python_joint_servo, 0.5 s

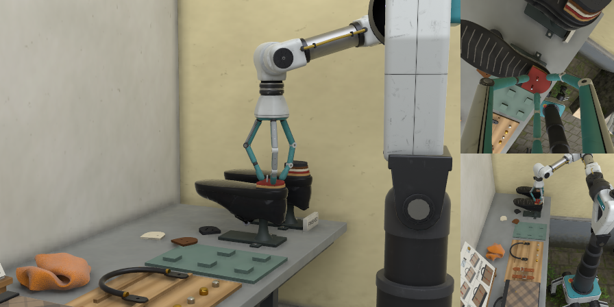R joints 65 101 -82 126 84 -74 -141, 334 -526 166, -1 1 -100, -98 22 1, 45, tips 0 -27 198, 26 15 199, -26 14 199. Torso joints 431. Base. Camera 31 1090 477, 24 -96 -15, -97 -24 0
arm.servo_j([1.140, 1.759, -1.429, 2.197, 1.474, -1.296, -2.465])
arm.gripper.move(0.045)
arm.move_thumb(0.000, -0.027, 0.198)
arm.move_index(0.026, 0.015, 0.199)
arm.move_middle(-0.026, 0.014, 0.199)
torso.move(0.431)
base.move(0.000, 0.000, 0.000)

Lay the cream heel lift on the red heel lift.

arm.servo_j([1.140, 1.759, -1.429, 2.197, 1.473, -1.295, -2.463])
arm.gripper.move(0.070)
arm.move_thumb(0.000, -0.042, 0.200)
arm.move_index(0.036, 0.020, 0.200)
arm.move_middle(-0.036, 0.021, 0.200)
